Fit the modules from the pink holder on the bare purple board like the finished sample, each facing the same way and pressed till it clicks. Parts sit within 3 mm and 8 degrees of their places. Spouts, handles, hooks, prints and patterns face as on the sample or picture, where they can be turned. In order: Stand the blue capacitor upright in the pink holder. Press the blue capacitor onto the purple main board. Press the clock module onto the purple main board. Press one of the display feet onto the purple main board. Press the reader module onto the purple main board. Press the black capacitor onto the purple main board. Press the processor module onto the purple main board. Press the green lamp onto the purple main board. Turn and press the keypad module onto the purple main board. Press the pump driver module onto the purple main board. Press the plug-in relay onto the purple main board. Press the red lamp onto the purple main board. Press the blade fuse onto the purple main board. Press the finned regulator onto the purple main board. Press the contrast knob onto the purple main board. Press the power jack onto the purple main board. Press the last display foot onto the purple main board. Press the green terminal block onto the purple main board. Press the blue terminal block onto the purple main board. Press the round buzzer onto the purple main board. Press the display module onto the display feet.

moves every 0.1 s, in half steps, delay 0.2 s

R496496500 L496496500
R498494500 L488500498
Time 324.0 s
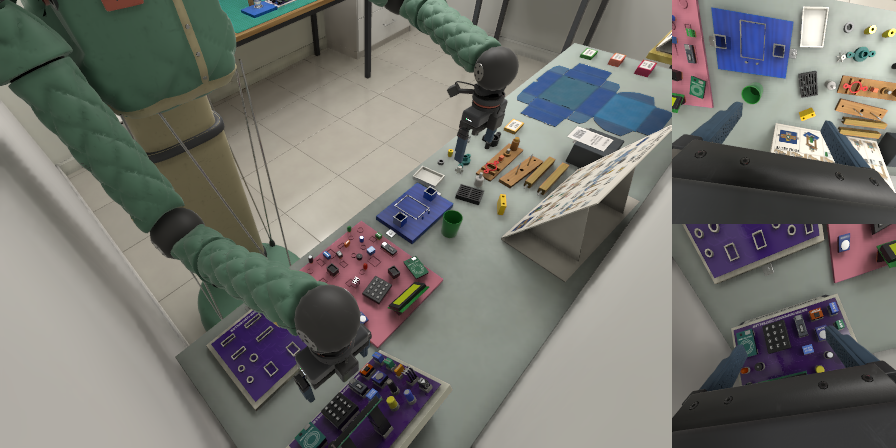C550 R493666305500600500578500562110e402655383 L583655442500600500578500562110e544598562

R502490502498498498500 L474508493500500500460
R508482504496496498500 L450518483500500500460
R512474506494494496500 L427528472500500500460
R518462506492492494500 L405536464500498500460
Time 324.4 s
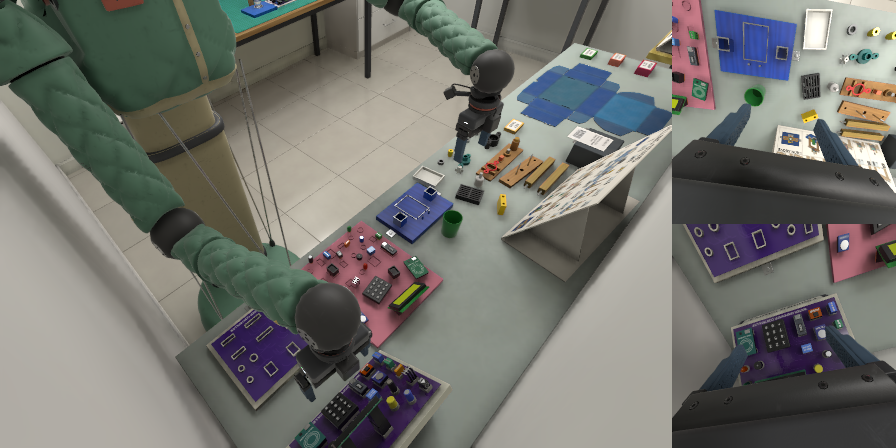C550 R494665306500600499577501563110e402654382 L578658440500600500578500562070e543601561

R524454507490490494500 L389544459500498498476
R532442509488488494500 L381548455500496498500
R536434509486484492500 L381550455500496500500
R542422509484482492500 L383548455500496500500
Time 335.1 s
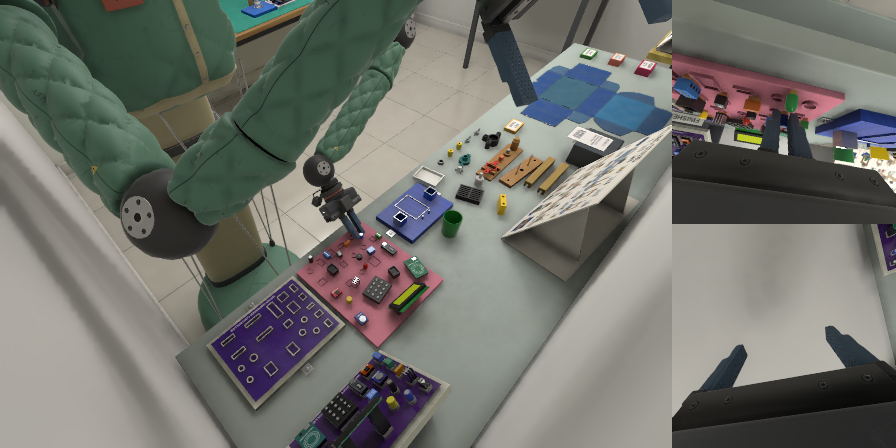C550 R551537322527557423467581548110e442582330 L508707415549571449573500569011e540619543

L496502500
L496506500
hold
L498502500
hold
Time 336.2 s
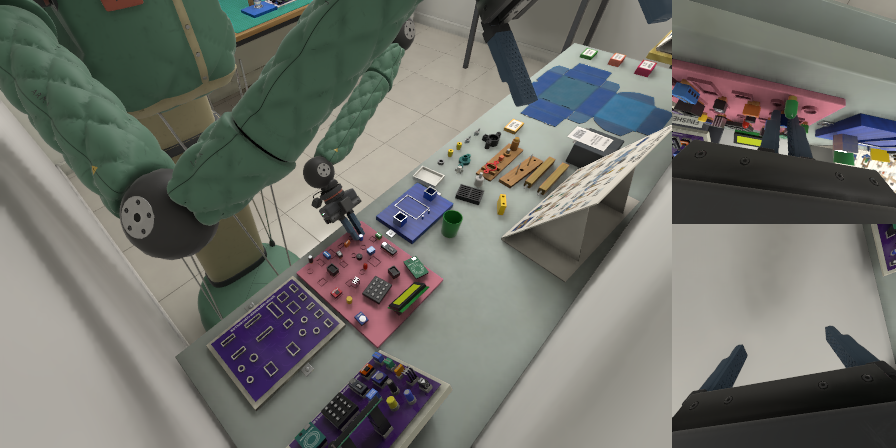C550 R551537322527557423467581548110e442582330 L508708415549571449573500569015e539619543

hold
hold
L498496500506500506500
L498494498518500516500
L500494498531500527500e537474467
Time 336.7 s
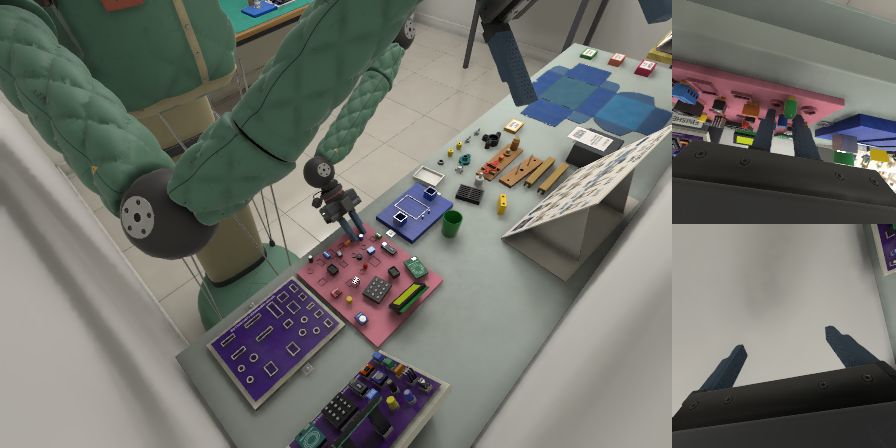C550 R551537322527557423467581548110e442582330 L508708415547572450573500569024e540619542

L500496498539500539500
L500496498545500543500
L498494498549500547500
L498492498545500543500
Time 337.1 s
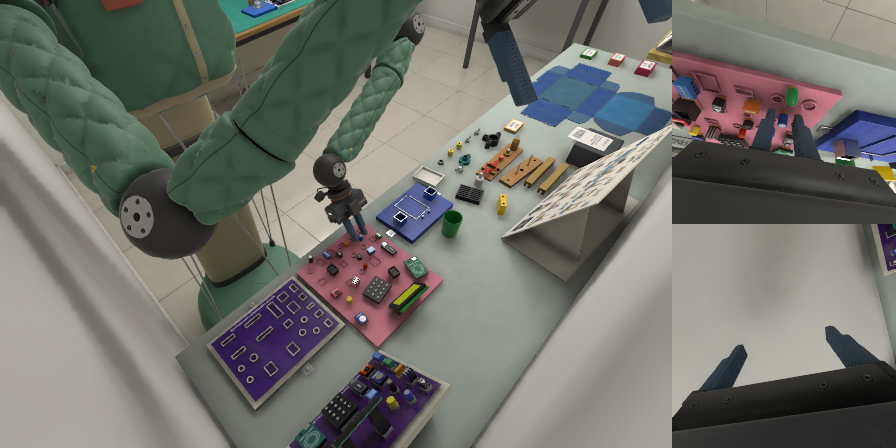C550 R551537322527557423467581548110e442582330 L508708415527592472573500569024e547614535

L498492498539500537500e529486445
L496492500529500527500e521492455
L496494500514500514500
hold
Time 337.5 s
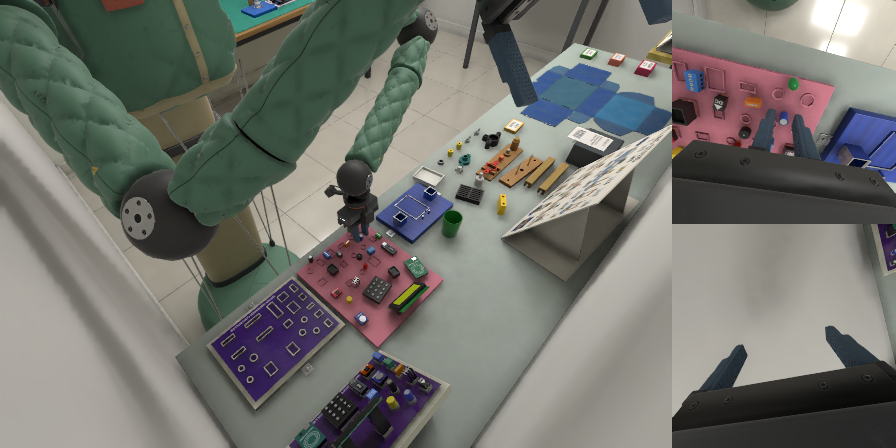C550 R551537322527557423467581548110e442582330 L508707415502600498573500569024e553611525

L498498502
hold
hold
hold
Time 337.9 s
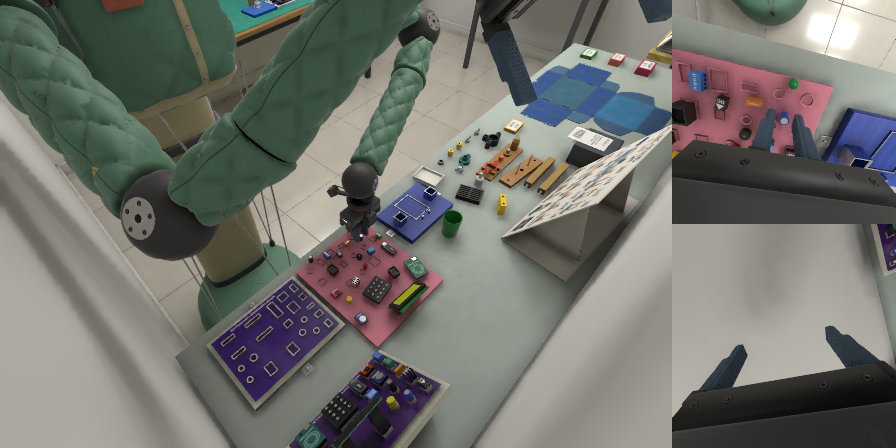C550 R551537322527557422467581548110e442582330 L508707415500600500573500569024e553611525

L500500500
hold
hold
hold
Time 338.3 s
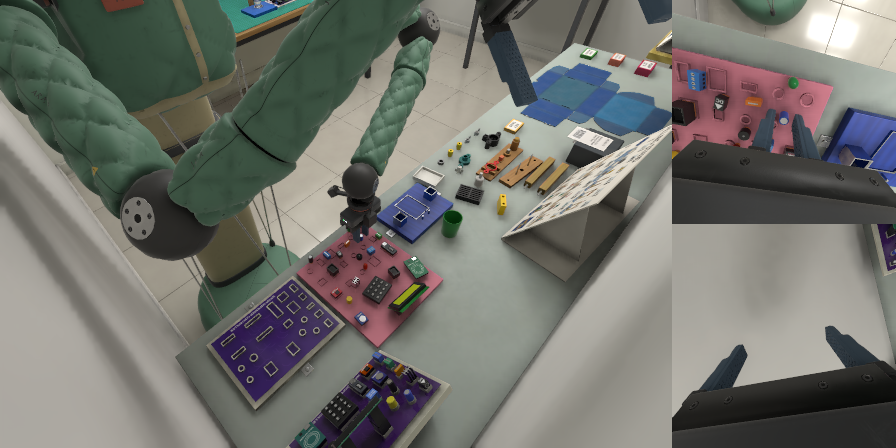C550 R551537322527557423467581548110e442582330 L508707415500600500573500569024e553611525

L496500502
L496502502500500500475
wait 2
L498498500
hold
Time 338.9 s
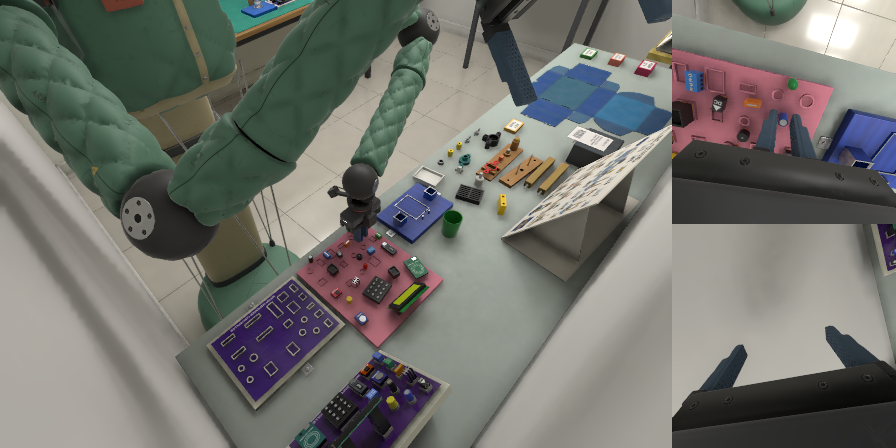C550 R551537322527557423467581548110e442582330 L508708415500600500573500569012e553611525

hold
L496482498
L494464490
L483452464
L468452433
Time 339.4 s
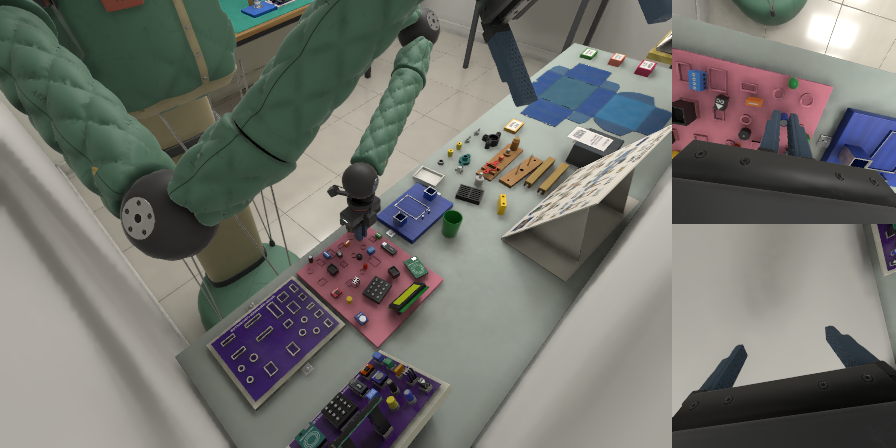C550 R551537322527557423467581548110e442582330 L508705414500600500573500569011e553610525

L454464401
L445482381e479554380
L443494375e473552373
L445496375e467548371
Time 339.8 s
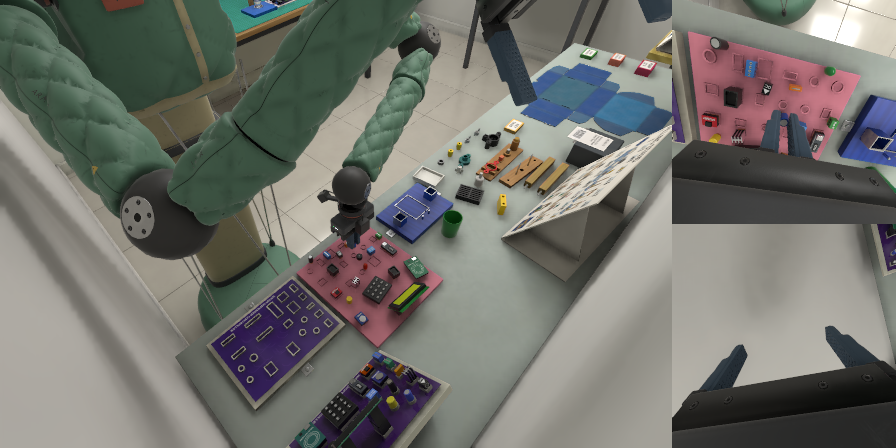C550 R551537322527557423467581548110e442582330 L500698395500600500573500569011e551619507

L443496377e461542373
L443496377e457536373
L445498383e455528379
L449498391e453522387
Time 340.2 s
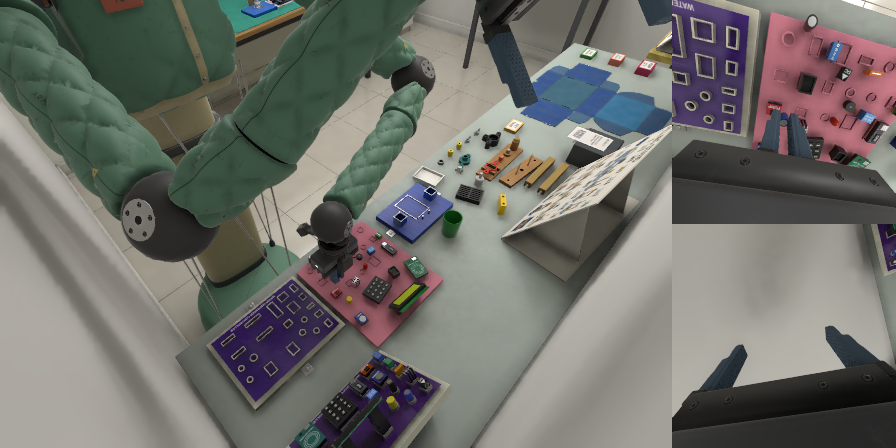C550 R551537322527557423467581548110e442581331 L488698369500600500573500569011e543628481

L458502409e458516405
L466506425e462512423
L477512451e471508447
L485514472
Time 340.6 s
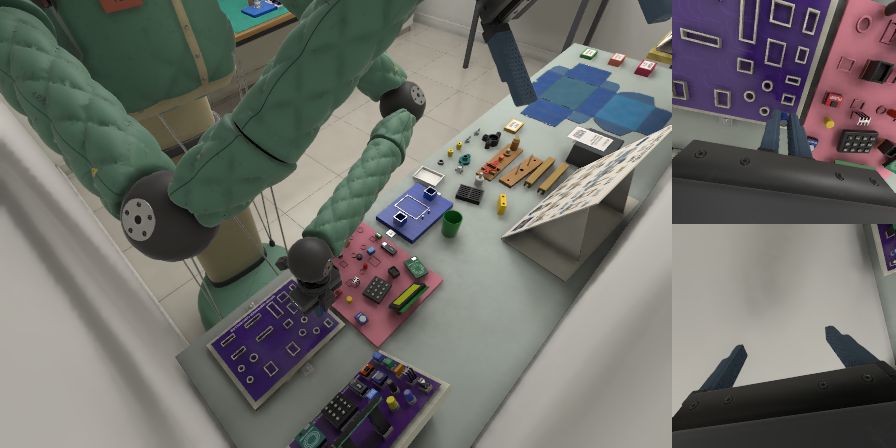C550 R551537322527557423467581548110e442581331 L480699349500600501573500569011e534632461

L494510492
L496502498
hold
hold
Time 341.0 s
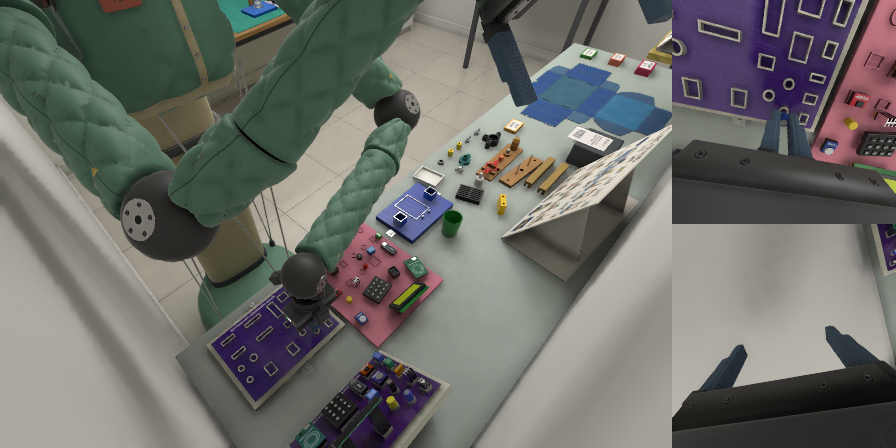C550 R551537322527557423467581548110e442581331 L478702345500600500573500569011e532632458

hold
hold
L496496500
hold
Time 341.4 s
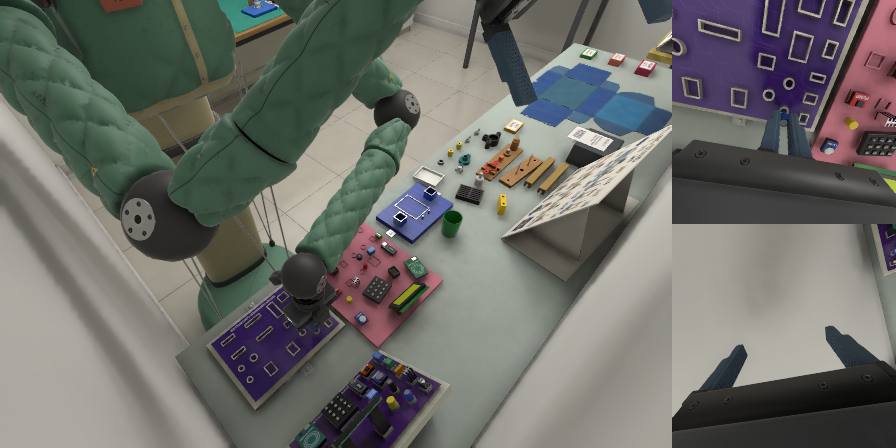C550 R551537322527557423467581548110e442581331 L478702345500600500573500569011e532632458

hold
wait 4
L498502500
L496508500
L496514500
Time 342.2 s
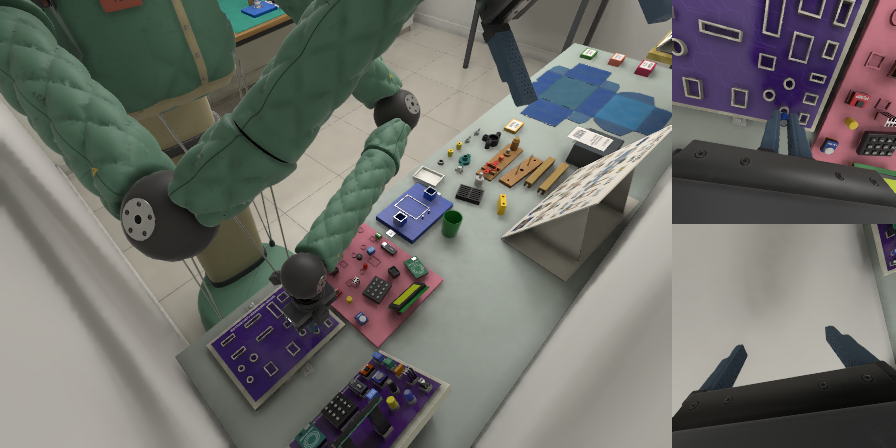C550 R551537322527557423467581548110e442581331 L478702345500600500573500569011e532632458

L498514500
L498516502
L498520504
L498526504
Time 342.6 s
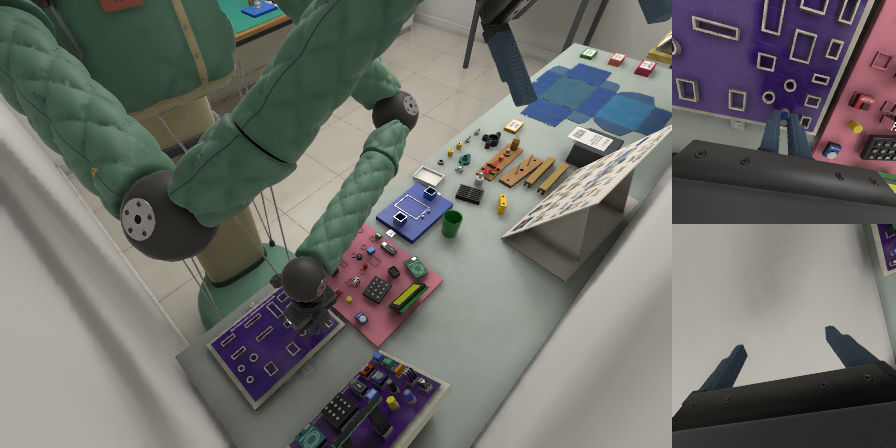C550 R551537322527557423467581548110e442581331 L478704345500600500573500569011e531633458

L498530504
hold
L498524504
L498514504
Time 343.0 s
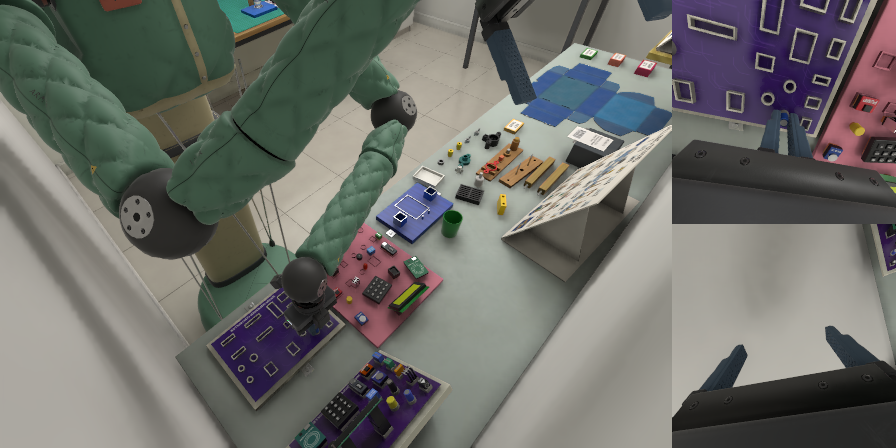C550 R551537323527557422467581548110e442581331 L478705345500600500573500569011e530634458

L498506502
L498500502
L496496500
L496494500
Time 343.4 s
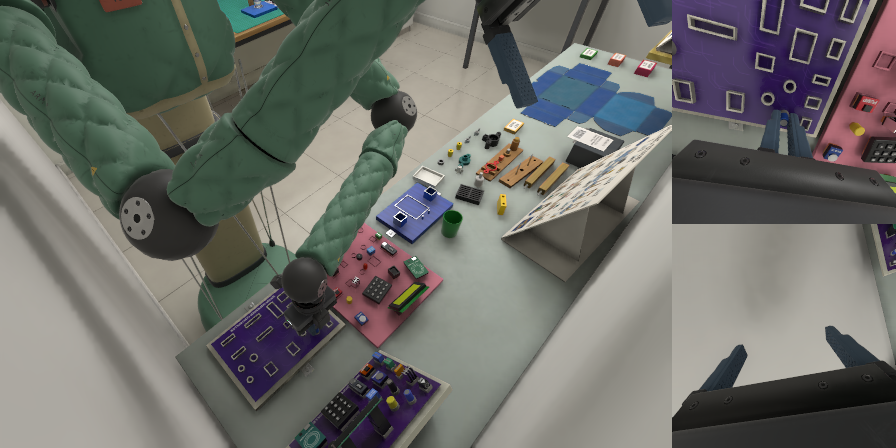C550 R551538322527557423467581548110e442582331 L478705345500600500573500569011e530634458

hold
hold
hold
L496494500500500500510
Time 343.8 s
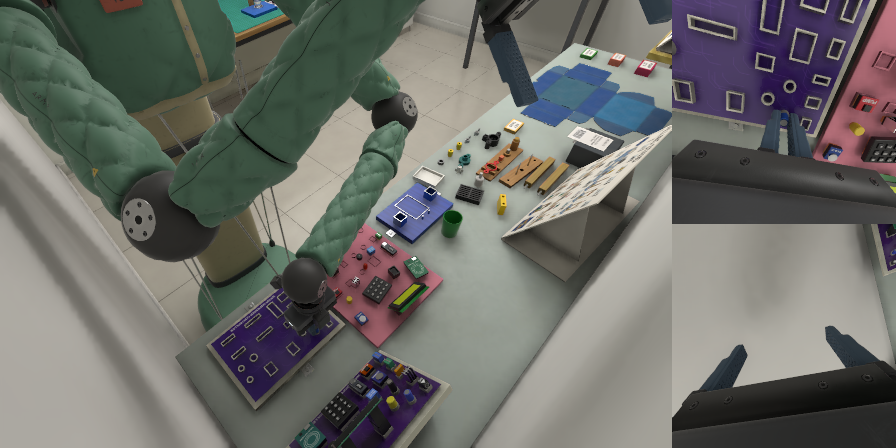C550 R551537322527557423467581548110e442581331 L478705345500600500573500569011e530634458

L496496500
hold
hold
hold
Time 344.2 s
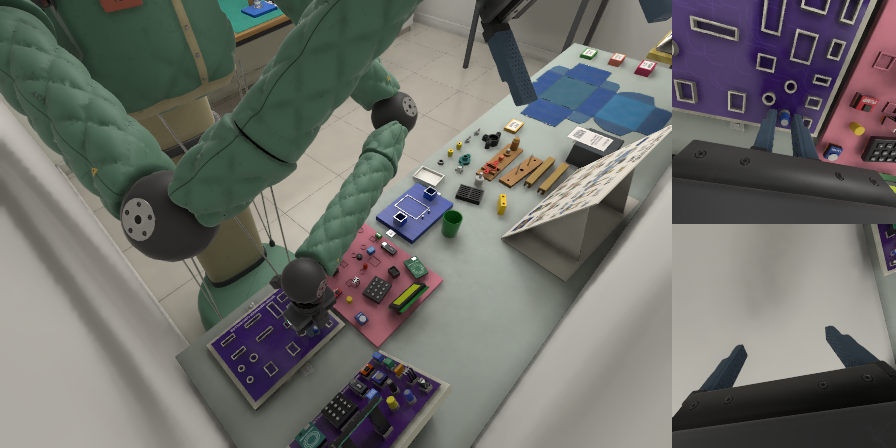C550 R551537322527557423467581548110e442581331 L478705345500600500573500569021e530634458

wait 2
L500482502
L506466504e514486494
L530456509500502498500e530476503
L560460516500506498513e542468517
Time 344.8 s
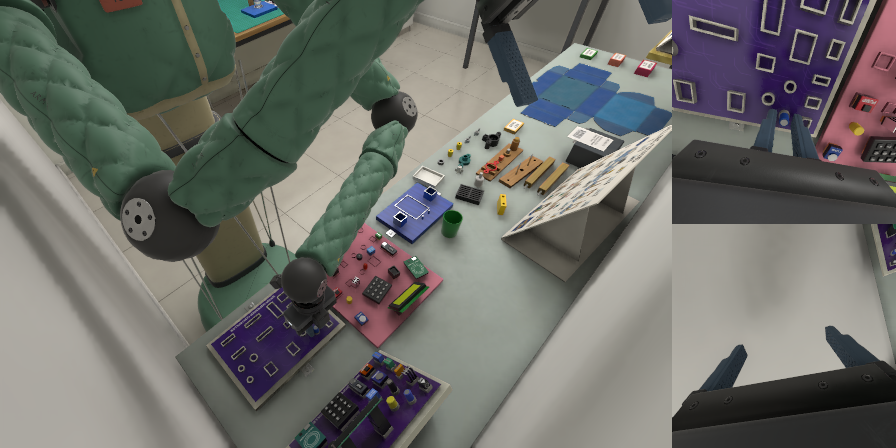C550 R551537322527557423467581548110e442581331 L478703345500600500573500569021e532633458

L587474524500510500500
L597490528500512500500
L583508526500512500500
L566514516500508500500
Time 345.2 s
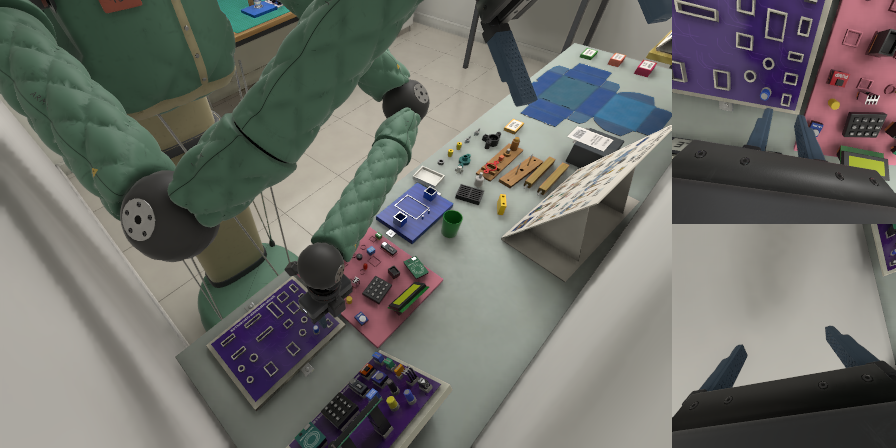C550 R551537322527557423467581548110e442581331 L493697349500600500576500565034e541626466

L538520509
L518520504500502500500
L502514504
L500502502
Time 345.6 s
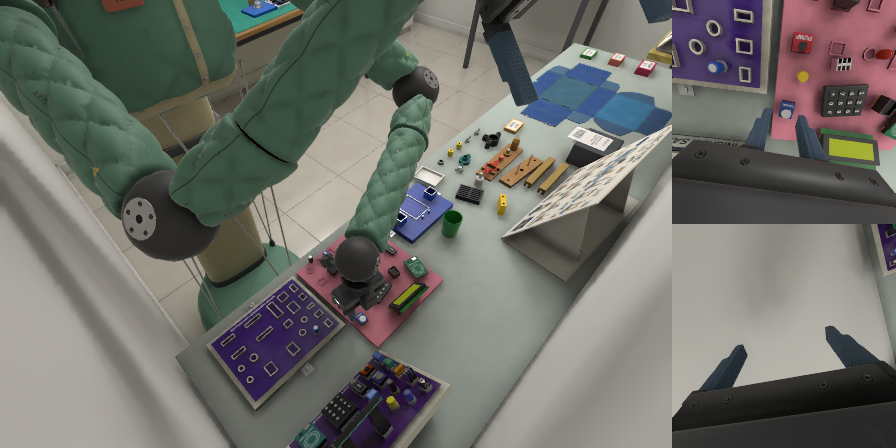C550 R551537322527557422467581548110e442582331 L505701352500600500579500561034e544624470

hold
hold
L498508502
L496516500500498500500
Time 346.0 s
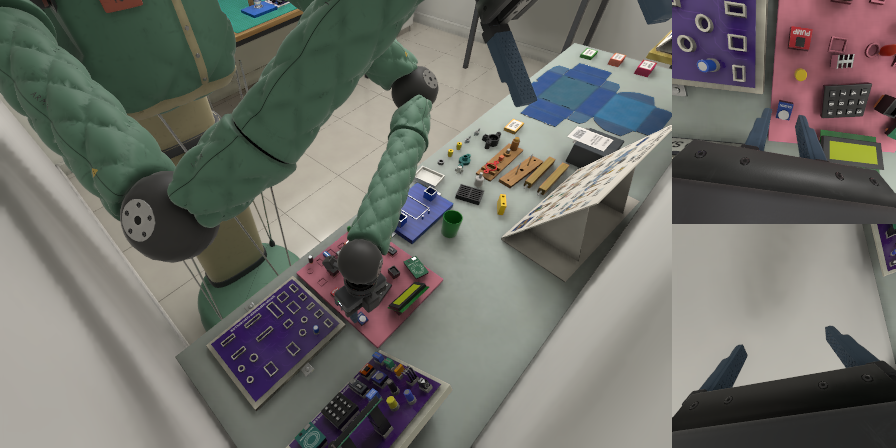C550 R551537322527557423467581548110e442581331 L505702352500600500579500561034e544624470

L496524500e492504486
L496524500
L498518500
L496512500
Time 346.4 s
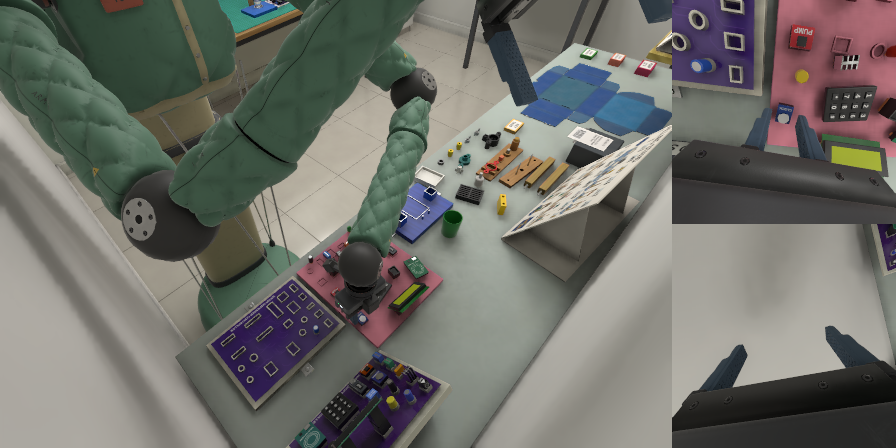C550 R551537322527557423467581548110e442581331 L505706352500600500579500561034e543625470

hold
L498500502
L498496502500500498465
hold
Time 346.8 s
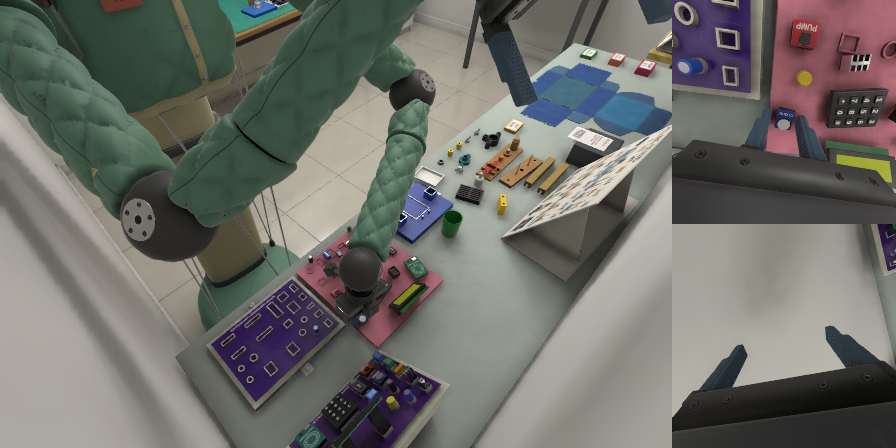C550 R551537322527557423467581548110e442581331 L505709352500600500579500561034e542626470

hold
hold
L498498500
hold
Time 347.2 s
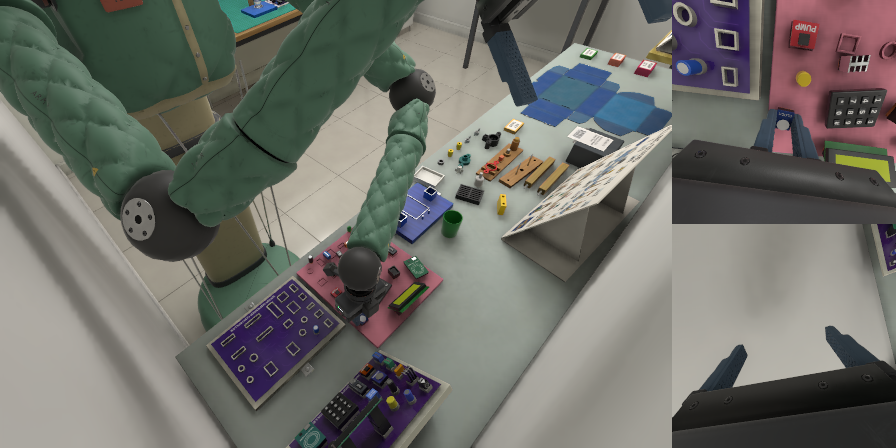C550 R551537322527557423467581548110e442581331 L505709352500600500579500561021e542626470

hold
L496482500
L488466502
L462452507500498500500
L432452514500496500500
L402466518500494500500
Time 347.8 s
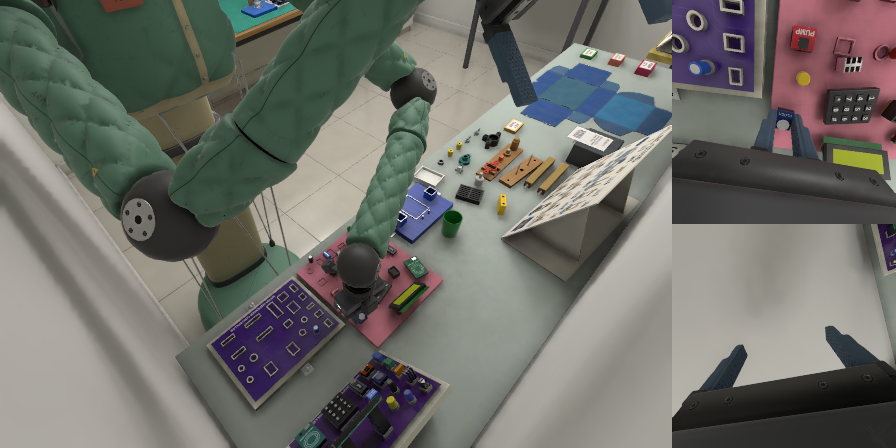C550 R551537322527557423467581548110e442581331 L502703353500600500579500562021e543625470

L383482523502492500500e468530483
L381494525502492500500e464532481
L389500523500492500500e460534483
L408504518500492500500e462532487
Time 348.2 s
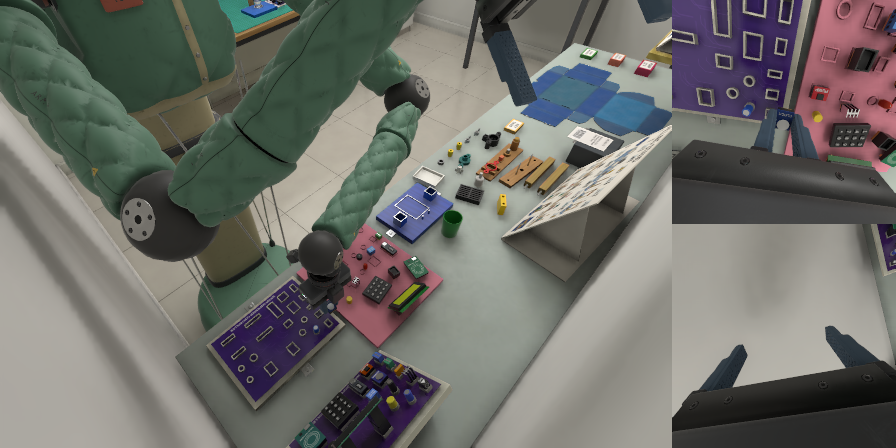C550 R551537322527557423467581548110e442582331 L480699357500600500575500566021e537631468

L426508516500494500500e468526487
L450512511
L470516507
L486510500
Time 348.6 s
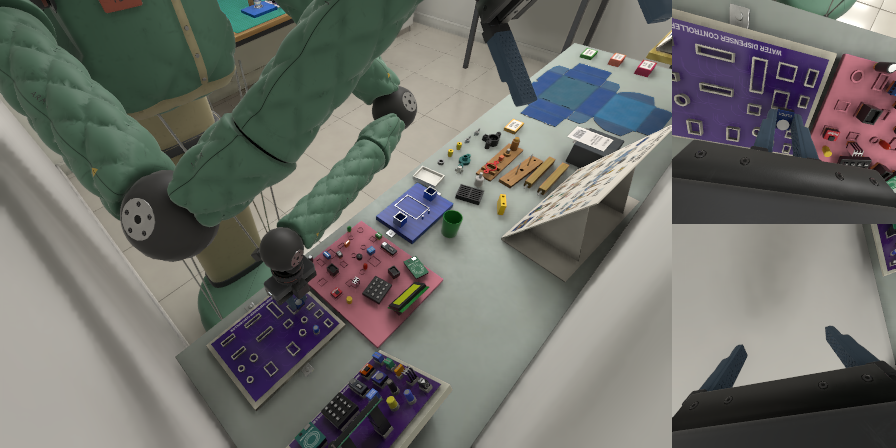C550 R551537322527557423467581548110e442581331 L465701361501600500572500569021e531637467

hold
hold
hold
L498502502
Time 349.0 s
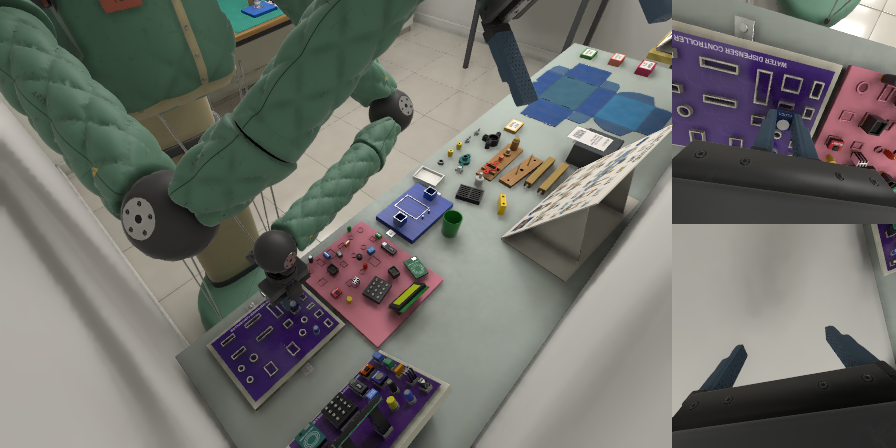C550 R551537322527557423467581548110e442581331 L463702361500600500572500569021e529637467

L498506504
L496510502
L496514502
L498518502
L498522502
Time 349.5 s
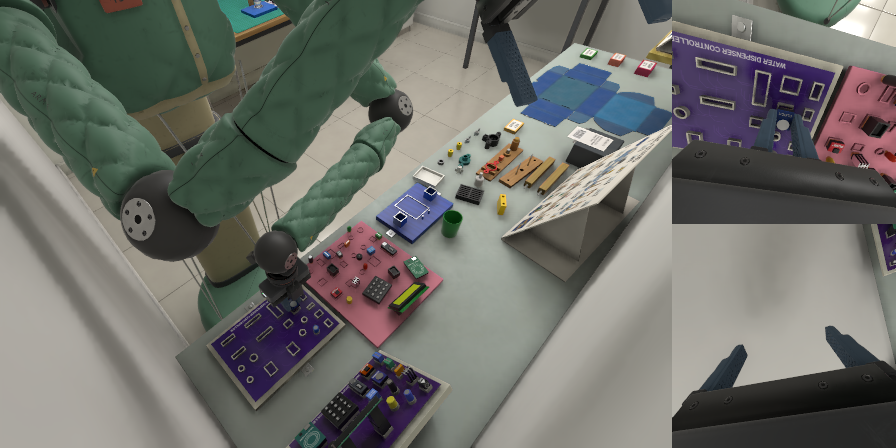C550 R551537322527557423467581548110e442581331 L463704361500600500572500569021e529638467

L498530504
L498536506
L498536506
L498526504
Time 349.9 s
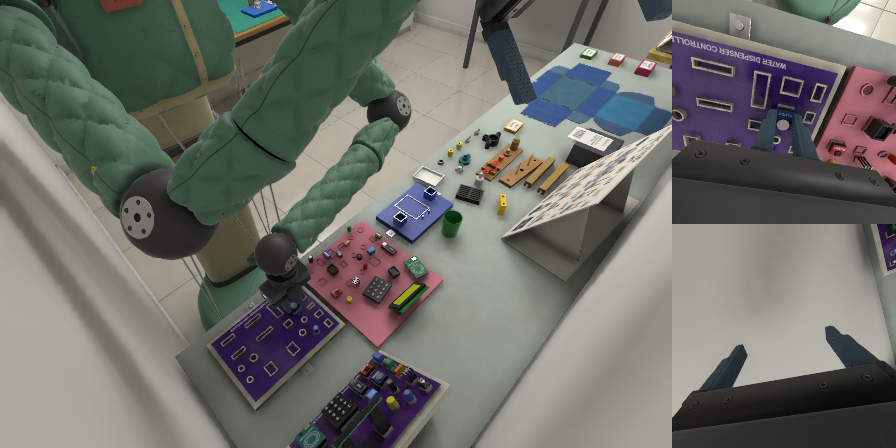C550 R551537323527557422467581548110e442582331 L463706361501600499572500569021e528639468

L498516504
L498506502
L496498502
L496494500
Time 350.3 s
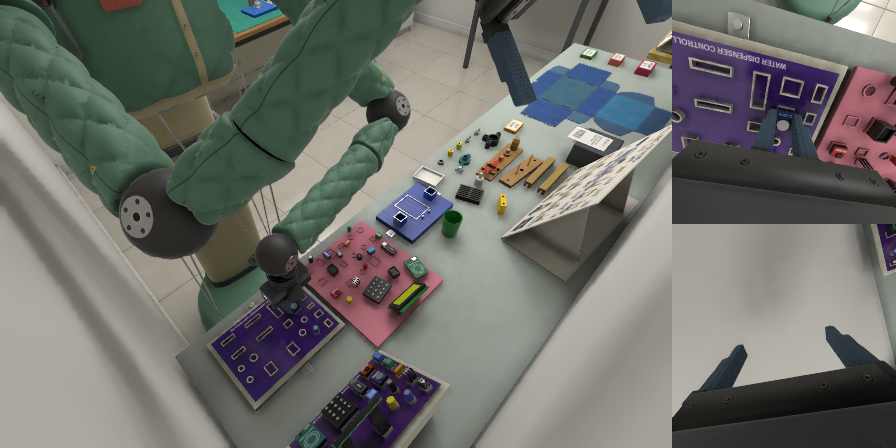C550 R551537322527557423467581548110e442582331 L463706361501600499573500569021e528639468

L496492500
hold
hold
hold
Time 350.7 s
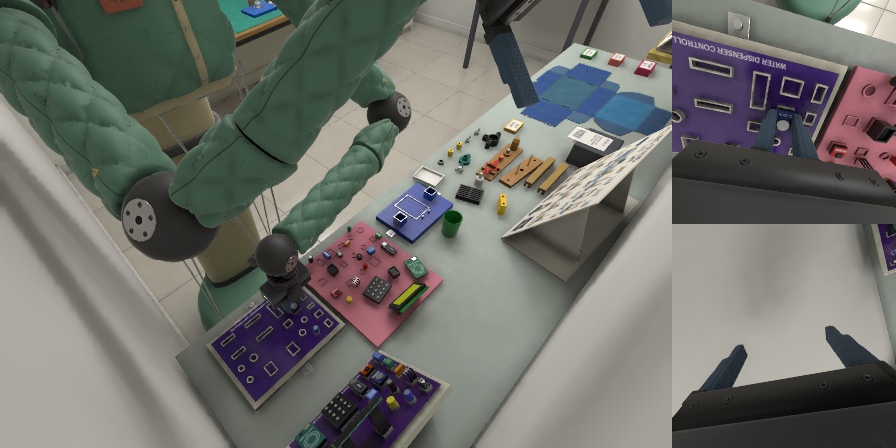C550 R551537322527557423467581548110e442581331 L463706361500600499572500569021e528639468

L496494500502500500510
L496496500502500500509
hold
L498500502
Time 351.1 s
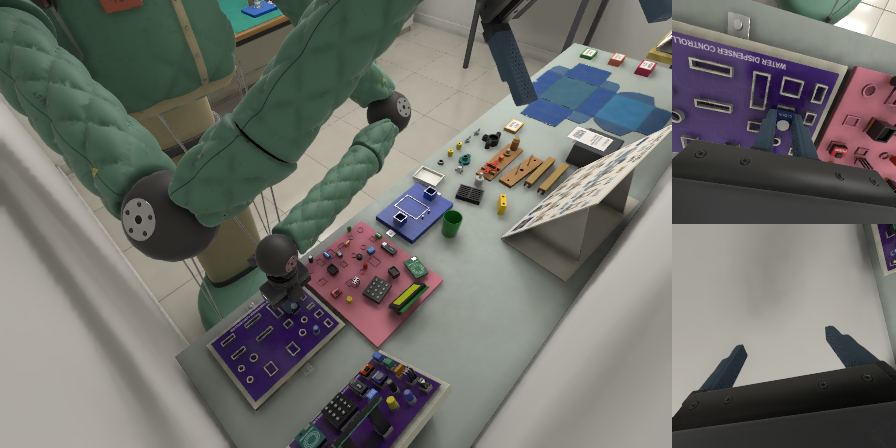C550 R551537322527557423467581548110e442581331 L463706361501600500573500569031e528639467

hold
hold
hold
hold
L500480504e510490496
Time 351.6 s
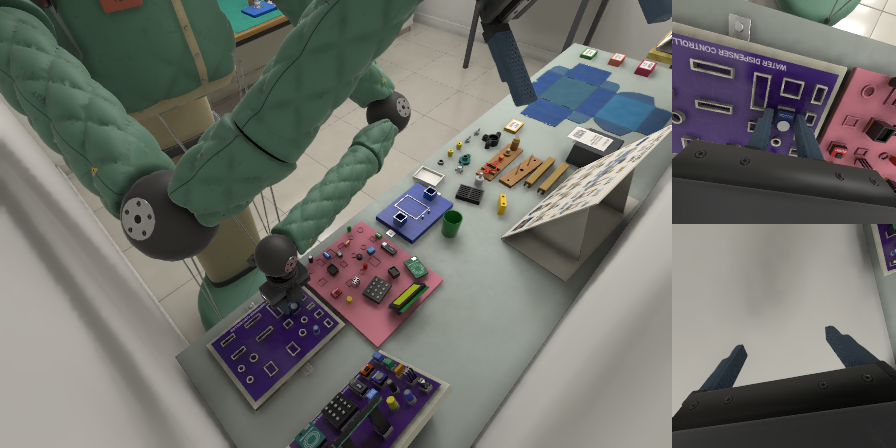C550 R551537322527557423467581548110e442581331 L463706361500600500573499569030e528639467

L508464510e520484502
L531462535e535478531
L556470565500500500503e550472565
L576482584e558464591
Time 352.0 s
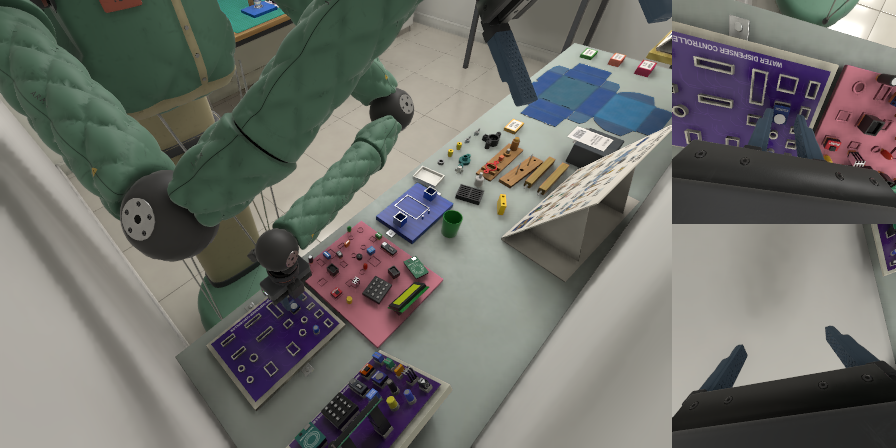C550 R551537322527557423467581548110e442581331 L466701364500600500572499569030e532636470

L580492590e554460597
L572502582e544462587
L554506563e532470565
L537514541e519482544
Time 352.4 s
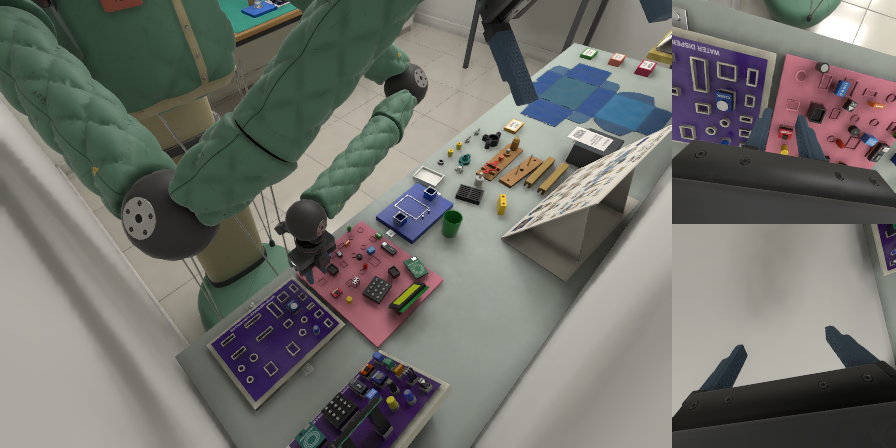C550 R552537323527557422467581548110e442581331 L482699381500600500572500569033e543628490

L519516522e509492522
L506510510
L500502504500500500500
hold
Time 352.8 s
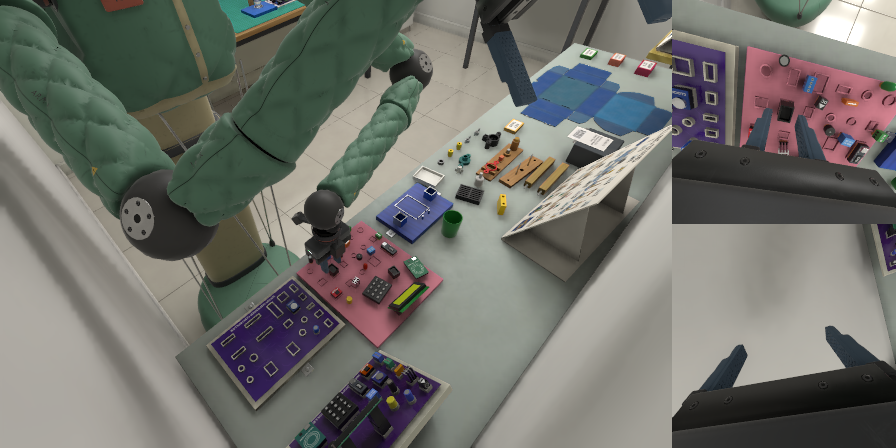C550 R551537322527557423467581548110e442582330 L488702387500600500572500569033e545626497

hold
L498512500
L498526500
L496528500
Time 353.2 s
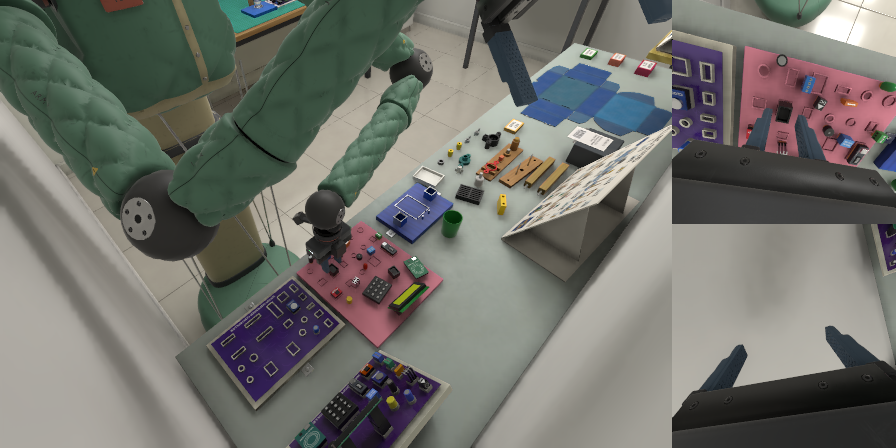C550 R551537322527557423467581548110e442581331 L488703388500600500572500569033e545626497

L496522500
hold
L498502502
hold
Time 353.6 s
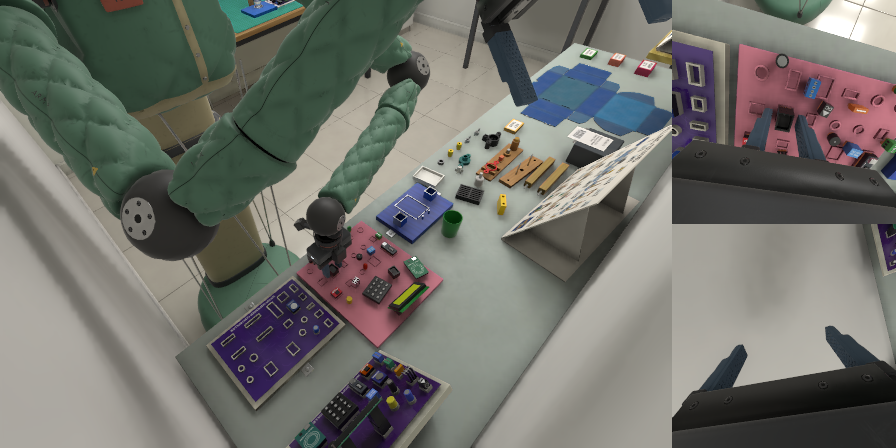C550 R551537322527557423467581548110e442582331 L488708388500600500572500569033e544628497

L498498500500500500467
hold
hold
hold
